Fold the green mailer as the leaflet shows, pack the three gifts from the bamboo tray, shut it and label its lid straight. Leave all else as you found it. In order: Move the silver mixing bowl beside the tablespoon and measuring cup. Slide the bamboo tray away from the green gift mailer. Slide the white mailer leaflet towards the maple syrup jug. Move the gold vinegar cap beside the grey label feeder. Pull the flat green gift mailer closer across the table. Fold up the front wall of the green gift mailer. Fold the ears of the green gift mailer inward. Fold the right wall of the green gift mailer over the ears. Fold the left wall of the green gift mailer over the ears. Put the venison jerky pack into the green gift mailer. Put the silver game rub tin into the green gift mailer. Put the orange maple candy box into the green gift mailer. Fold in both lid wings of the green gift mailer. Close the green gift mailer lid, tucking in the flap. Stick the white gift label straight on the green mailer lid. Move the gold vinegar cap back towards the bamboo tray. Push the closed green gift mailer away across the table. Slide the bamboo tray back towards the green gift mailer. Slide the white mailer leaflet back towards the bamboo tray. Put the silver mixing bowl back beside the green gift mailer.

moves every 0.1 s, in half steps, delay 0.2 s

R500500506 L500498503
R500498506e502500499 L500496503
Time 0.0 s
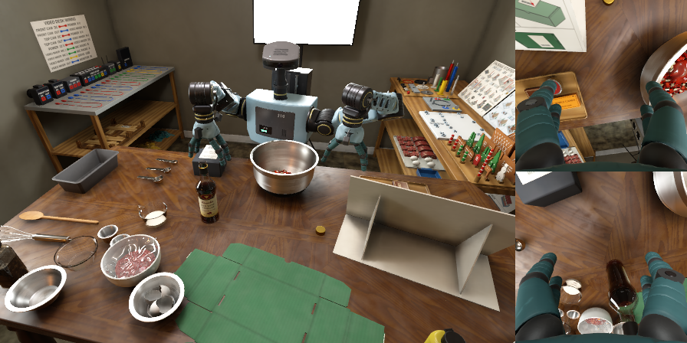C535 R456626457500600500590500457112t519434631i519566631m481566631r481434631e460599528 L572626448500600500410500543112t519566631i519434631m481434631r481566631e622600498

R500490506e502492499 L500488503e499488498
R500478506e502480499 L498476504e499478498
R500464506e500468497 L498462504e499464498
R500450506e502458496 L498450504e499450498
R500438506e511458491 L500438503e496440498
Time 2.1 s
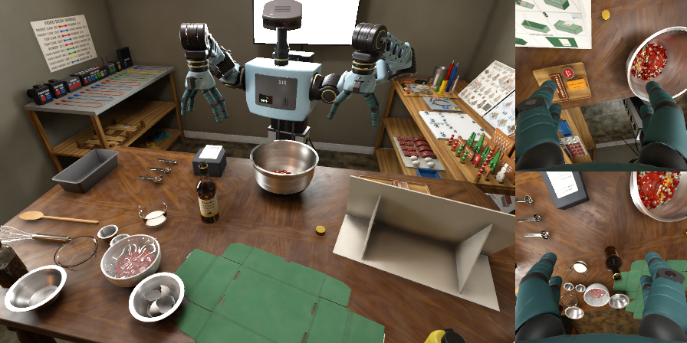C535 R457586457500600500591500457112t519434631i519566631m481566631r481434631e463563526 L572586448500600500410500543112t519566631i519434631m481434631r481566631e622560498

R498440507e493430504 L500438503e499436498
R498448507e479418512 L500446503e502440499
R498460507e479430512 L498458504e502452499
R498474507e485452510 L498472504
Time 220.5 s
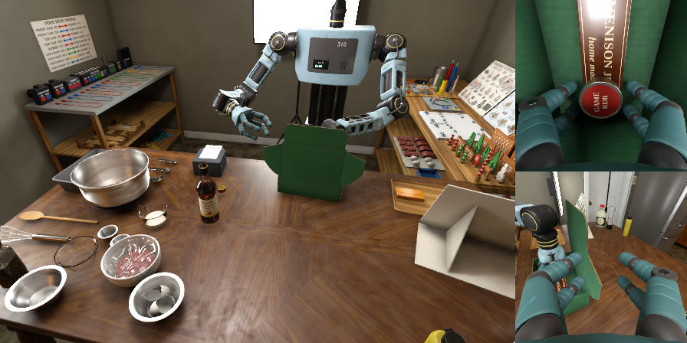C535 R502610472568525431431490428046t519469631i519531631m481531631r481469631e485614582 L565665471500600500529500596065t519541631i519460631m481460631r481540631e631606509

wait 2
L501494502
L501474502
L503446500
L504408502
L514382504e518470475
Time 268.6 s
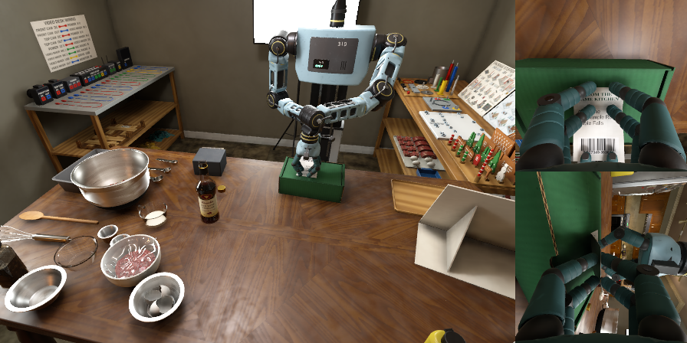C535 R550645487475527407494404474000t518490628i519505627m481505627r481488632e525628604 L544651467499600499403499526015t518517629i519486629m481484629r481516629e611591505

R448458588t500498501i500504502m500502501r500501500 L515472540t500500501m500500501
R427452577t500494502i500510503m500509503r500490502 L519472563e548520491
R412450569i500509503 L526484583t500501501i500497501m500497501r500503501e554528496
R411452559 L525494586
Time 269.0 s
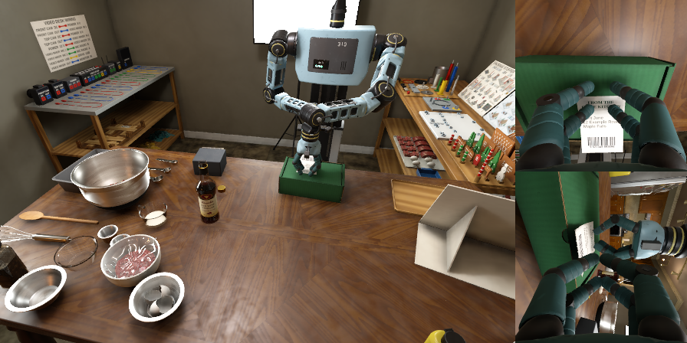C535 R547640501475527407493404474001t518490629i519507628m481507628r481494629e519625616 L545649468500600499403500526019t518519630i519483630m481483630r481517630e613592504

R436466538 L519500563i500497501
L511502535t500501500r500501500
Rm500501500
hold
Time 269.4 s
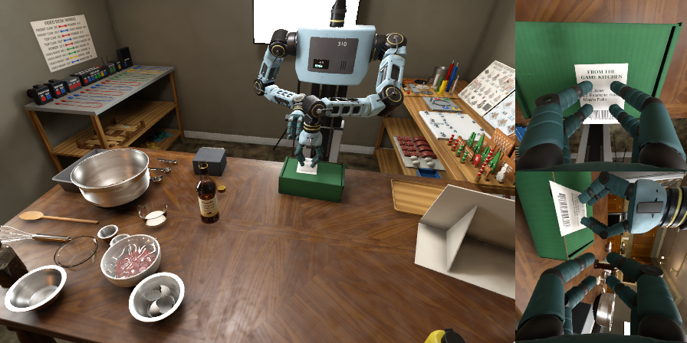C535 R535633511476526407493404474014t518485631i519515631m481514631r481485631e507617626 L548647480500600498403500526022t518519631i519481631m481480631r481520631e621596504

hold
hold
R500500506 L504508507
R498500507 L505518512
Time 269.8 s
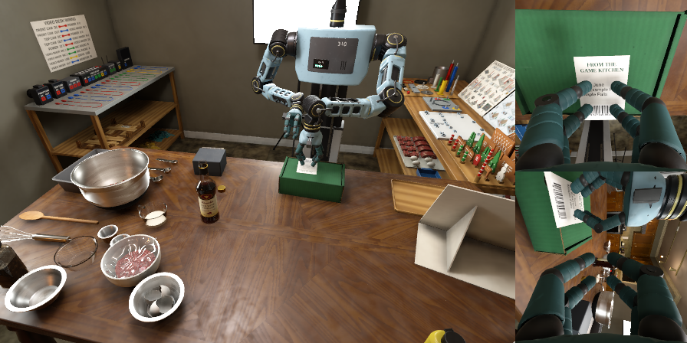C535 R533633511475526407493403475015t518485631i519515631m481515631r481485631e506616627 L549647481500600499403501526023t518520631i519480631m481480631r481520631e622597504

L505530512501500502500
L505534509
L504526505
hold
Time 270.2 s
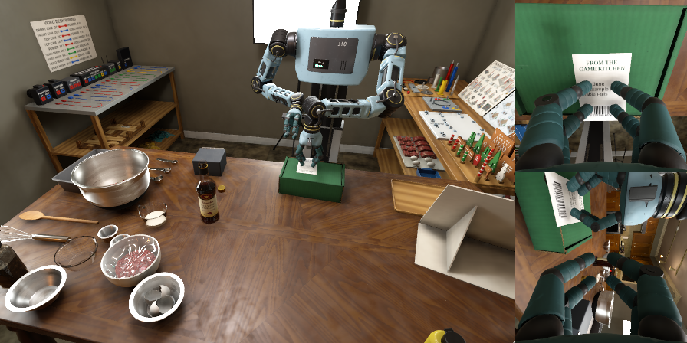C535 R532633512475526407493403475015t518485631i519515631m481515631r481485631e505616627 L549649482500600499403500526023t518520631i519480631m481480631r481520631e622598505

L503516503
hold
L503516503502500499500
hold
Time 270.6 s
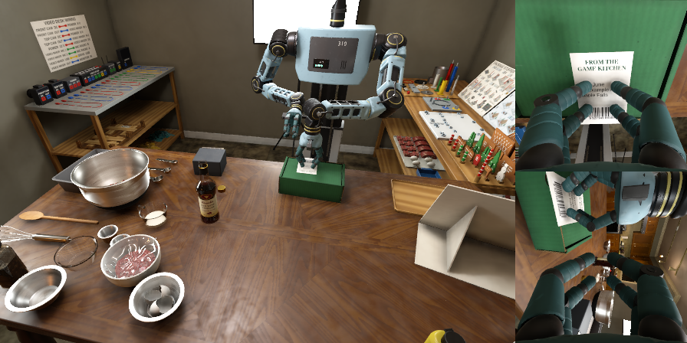C535 R532632512475526407493403475015t518485631i519515631m481515631r481485631e505616627 L549651483499600499403500526023t519520631i519480631m481480631r481520631e622598505

hold
hold
R499500498
Lr500501501
hold
Lt500501501
Li500499501
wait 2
Rt500496500i500504500m500504500r500496500 L505490496
R506504498502500499500 L511468488m500500501
R525522489515498496500t500497500i500503500 L534460466
R551544480530498493500 L560462444
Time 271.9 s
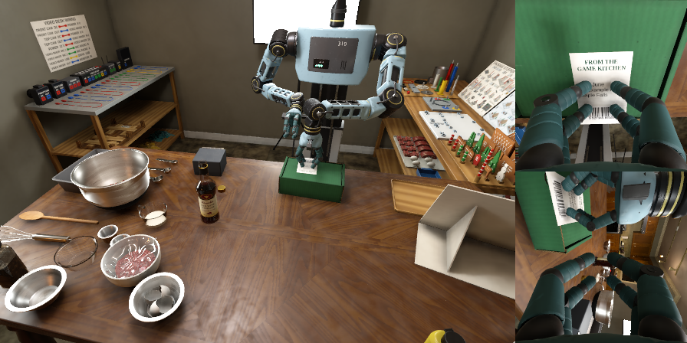C535 R532633512475526407493403475016t518484631i519516631m481516631r481484631e505616627 L549651483499600499403500526023t519520631i519480631m481480631r481520631e623598505

R575562474543496490500 L584476429i500501500m500500499r500499500
R587570466548494488500 L593490421t500499499m500500499e566484479
R584570463542494488500 L584506429
R573564459533494490500 L566522445
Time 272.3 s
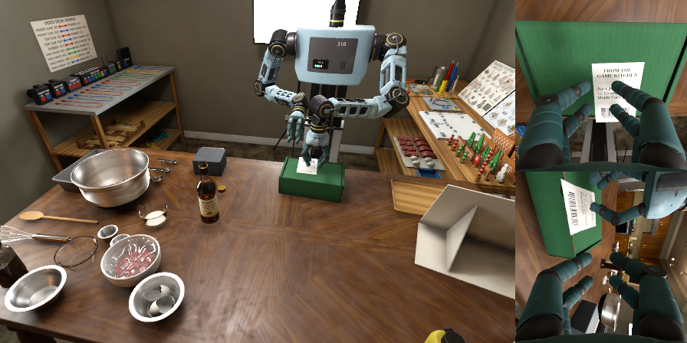C535 R537638509476537410491407464022t518481631i519519631m481519631r481481631e510620623 L556646476500600500403500526025t519521632i519479632m481480632r481521632e628597502

R559554458523496493500 L540534467
R543542458 L521538485
R528528471 L507528496
hold
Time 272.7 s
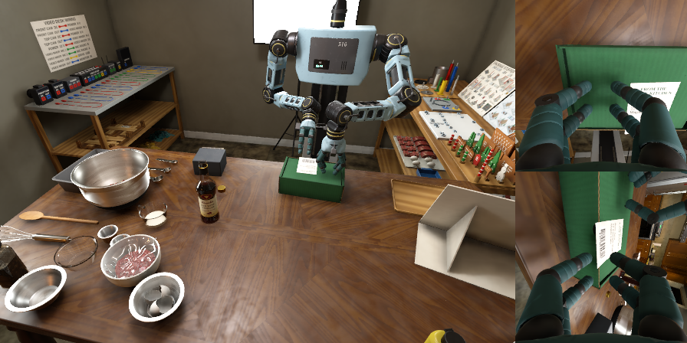C535 R549649503480555419488416447022t518481631i519519631m481519631r481481631e521626613 L567648466500600500403500526024t519520631i519480632m481480631r481520632e635596501

L501510502
Li500499500
hold
Lr500500499
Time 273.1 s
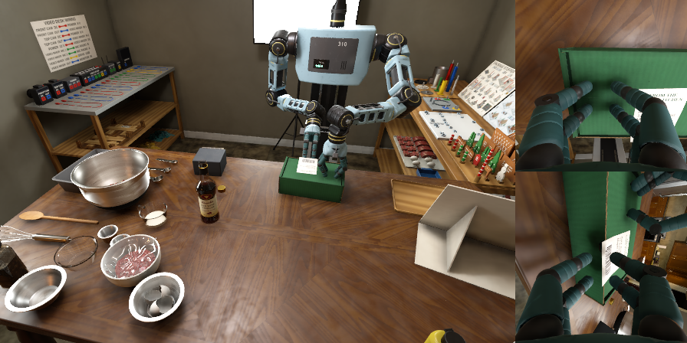C535 R553652499481557420487418444022t518481631i519519631m481519631r481481631e524627609 L568650465500600499403500526023t519520631i519481631m481480631r481520632e636596501

Lt500501501i500499501
hold
R499502496t500501499i500497499m500498499r500502499
R497504490t500505499i500492498m500492498r500507498 Li500498501
R496506483t500501500i500497500m500498500r500501500
R493502480t500504499i500493498m500493498r500506498
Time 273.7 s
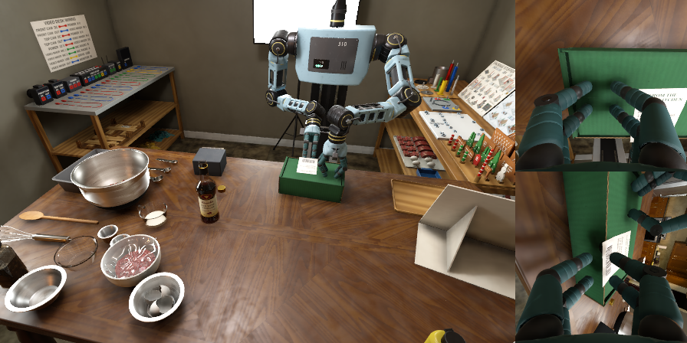C535 R552653499481557420487418444018t518482630i519517631m481517630r481483630e524627608 L568650465499600499403500526023t519520631i519480631m481480631r481520631e636596501

R495496481t500501501i500501501m500500501r500500501
R497488487t500502500i500497499m500497499r500503500
R499482493t500500501i500502501m500502501r500499502
R499478496t500502499i500496499m500496499r500504499 Lt500502501
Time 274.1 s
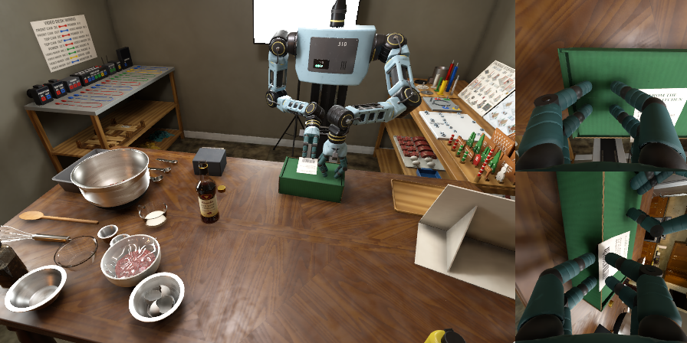C535 R552653496481557420487418444012t518485630i519513630m481514630r481486630e524628606 L568650465499600499403500526023t519519631i519480631m481480631r481520631e636596501

R499478496t500500501i500502501m500502501r500499501
R498480494
R498484491t500499501
R497488490
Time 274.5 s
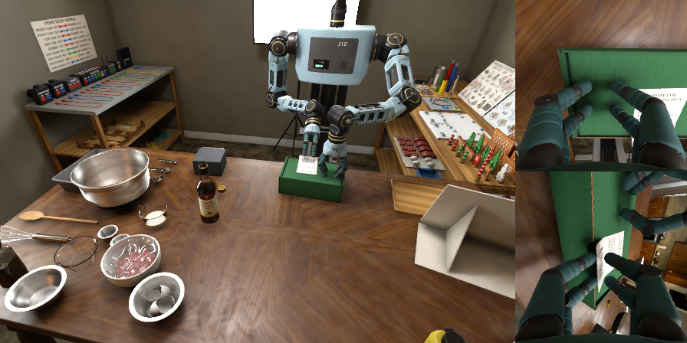C535 R551650495481557420487418444011t518486631i519513630m481513630r481486630e524628605 L568650465499600499403500526023t519519631i519480631m481480631r481520631e636596501

R498492491
R499494493
Rr500505499 Li500497501
Rr500506498 Lt500503501
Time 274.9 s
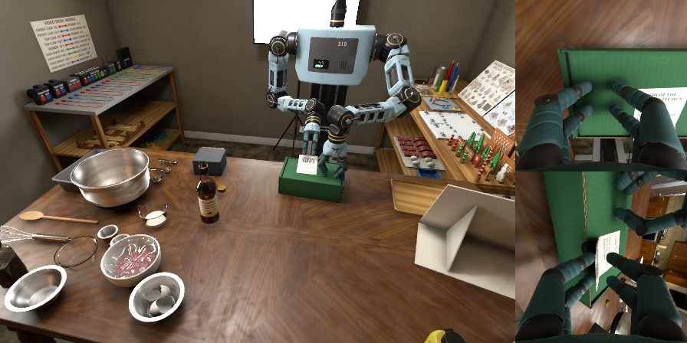C535 R551648494481558420487418444013t518485631i519515631m481515631r481481632e524628604 L568650465499600499403500526023t519519631i519480631m481480631r481520631e636596501

Rr500507498 Li500497501
R500500497r500508498 Li500497501
Rr500502499 Li500497502
R499500498r500499500 Lt499503501
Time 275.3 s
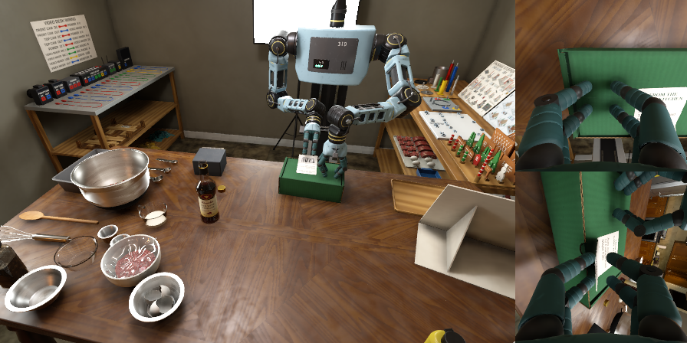C535 R551648494481557420487418444014t518485631i519515631m481515631r481485631e524628603 L568650465499600499403500526023t519520631i519480631m481480631r481520631e636596501

R498500494
R498500491
R497502490 Li500496501
R498502491
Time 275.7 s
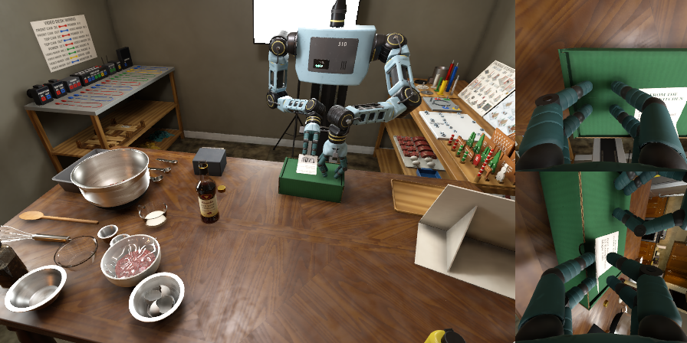C535 R551648493481557420487418444014t518485631i519515631m481515631r481485631e524628603 L568650465499600499403500526023t519520631i519481631m481480631r481520631e636596501

R498500494 Li500495501
hold
hold
Li500495502
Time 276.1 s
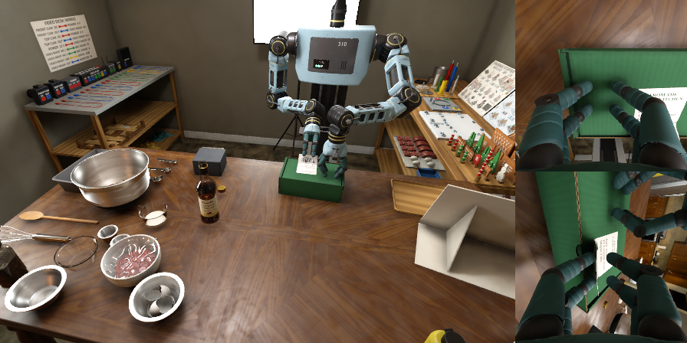C535 R551648492481557420487418444014t518485631i519515631m481515631r481485631e524628602 L568650465499600499403500526023t518520631i519481631m481480631r481520631e636596501

hold
hold
R501502502t500506499i500495500m500496500r500504500 Li500494502
hold
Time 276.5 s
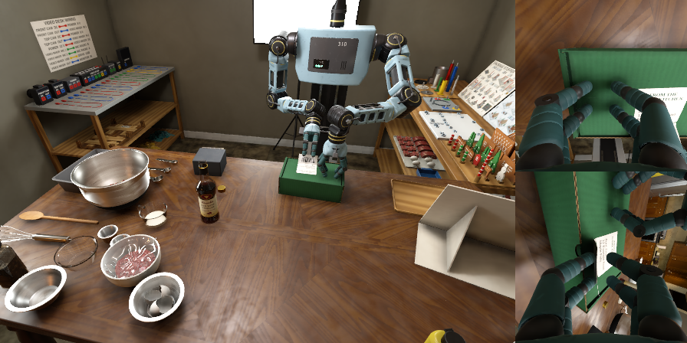C535 R550648492481557420487418444014t518485631i519515631m481515631r481485631e524628602 L568650465499600499403500526023t518520631i519481631m481480631r481520631e636596501

R501506504m500496500
R500506506t500504500i500495500m500496500r500504500
R501508507t500504500i500495500m500496500r500504500 Lt500503501
Ri500495500m500496500
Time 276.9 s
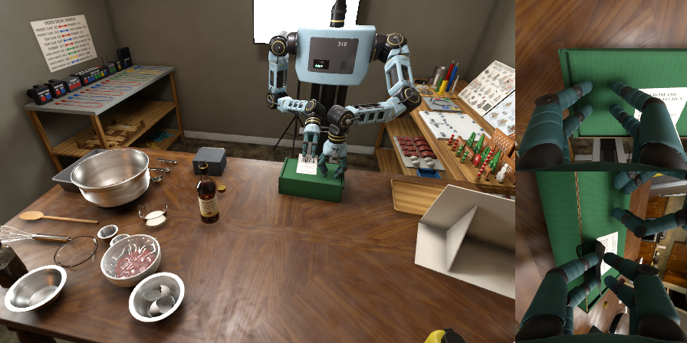C535 R551648492481557420487418444003t518491630i519510631m481511631r481489631e524628602 L568650465499600499403500526023t518520631i519481631m481480631r481520631e636596501

R501504504t500504500i500498500m500496500r500504500
Ri500500499m500496500r500504500 Li500493501
R500500500t500501499i500496498m500498499r500501499 Li500493501
R500494500t500504497i500488495m500492496r500507497 Li500493501
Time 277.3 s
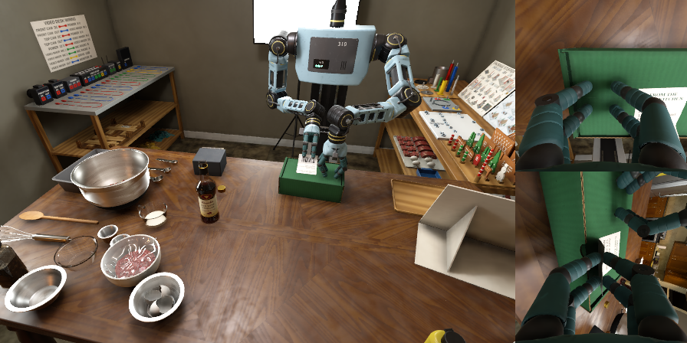C535 R551649493481557420487418444000t518493631i519508632m481508631r481493631e524628603 L568650465499600499403500526023t519520631i519481631m481480631r481520631e636596501

R500490500t500508496i500482492m500486493r500512494 Li500493502
R500486500t500511495i500483492m500485493r500514493 Li500494502
R500486497m500486493
R500486497m500487493
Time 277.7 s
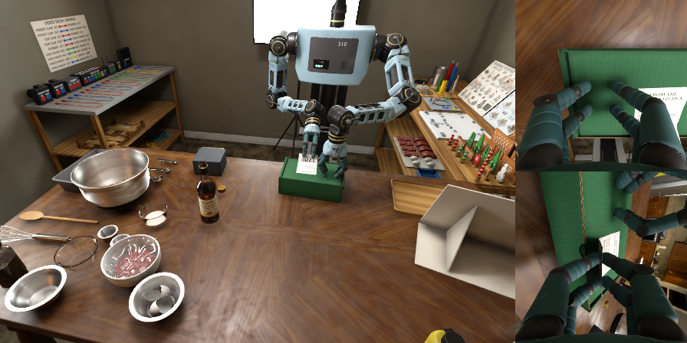C535 R551648493481557420487418444000t518493631i519506631m481506630r481494630e524628603 L568650465499600499403500526024t519520631i519479631m481480631r481520631e636596501

R499486496t500510495
R499486496
R499488496
hold
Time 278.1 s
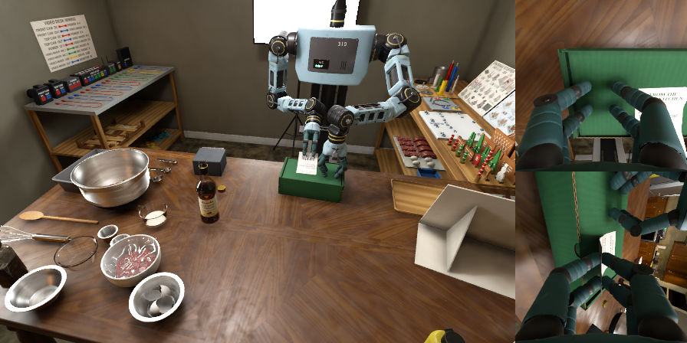C535 R551646492481557420487418444000t518494630i519506631m481506630r481494630e524628602 L568650465499600499403500526024t519520631i519480631m481480631r481520631e636596501

R500494500
hold
Li500495502
hold
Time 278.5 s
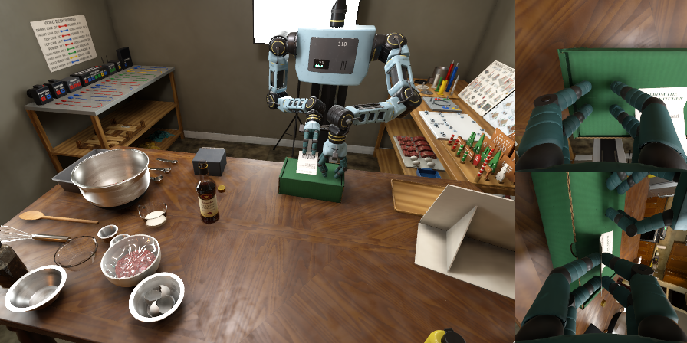C535 R550645492481557420487418444000t518494630i519506631m481506630r481494630e524628601 L568650465499600499403500526024t519520631i519480631m481480631r481520631e636596501

hold
hold
R500490500496500501500
R500478500490500501500
R500468497484500503500e501498510
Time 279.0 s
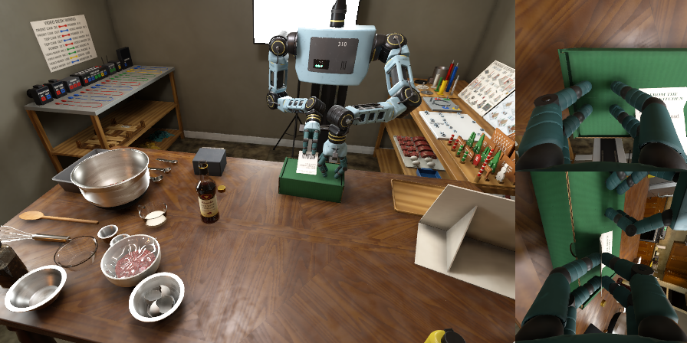C535 R550645492481557420487418444000t518494630i519506631m481506630r481494630e524628601 L568650465499600499403500526024t519520631i519480631m481480631r481520631e636596501

R499462496478500505500 L500504503
R498464488472502508500 L496474498t500503501i500495502
R496466477465504508500 L490438495
R495478470465504508500 L475408492t500501500i500498501
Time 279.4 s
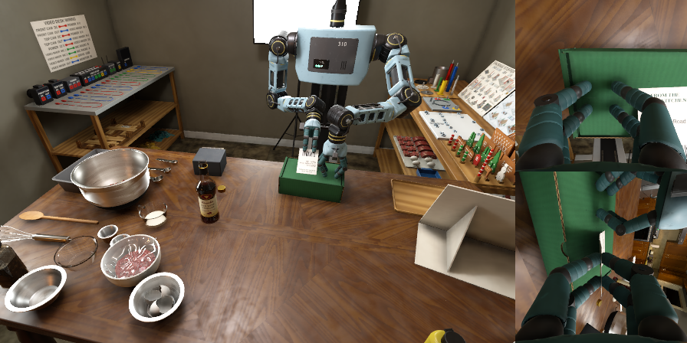C535 R550641491480552417488414450000t519494630i519506631m481506630r481494630e524628602 L568650465500600499403500526024t518520631i519480631m481480631r481520631e636596501

R494492468470504507500 L458396494t500498499i500503498
R496500477478504505500 L433412501i500504498
L410430505
L394448508t500499500
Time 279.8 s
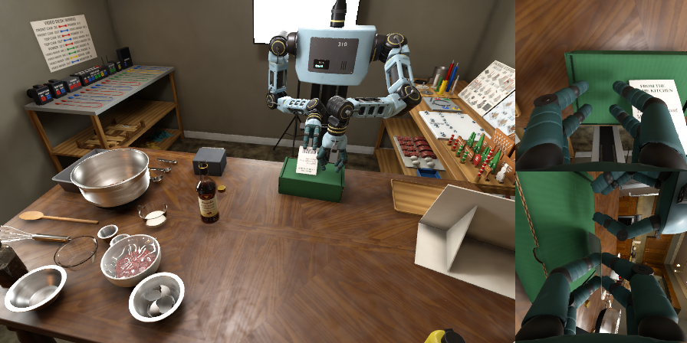C535 R550637487477536410491407465000t518494630i519506631m481506630r481494630e524628602 L565640464500600500403500526030t518522632i519476633m481480631r481520631e633593499

L391460511i500501500
L418472509
hold
L481492505
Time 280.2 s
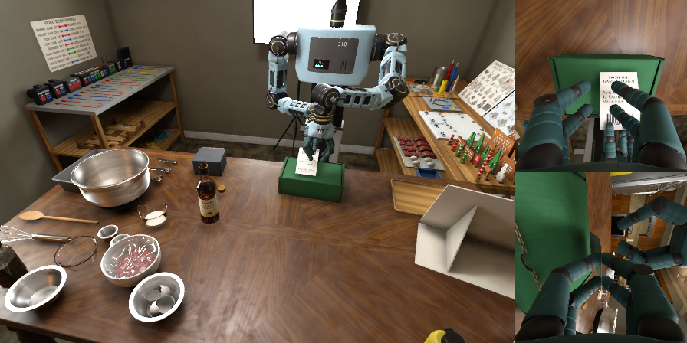C535 R549637485475531408492405470000t519494630i519506631m481506630r481494630e524628601 L551631464500600501403500526025t518521631i519479631m481480631r481520631e618586499

hold
hold
hold
hold
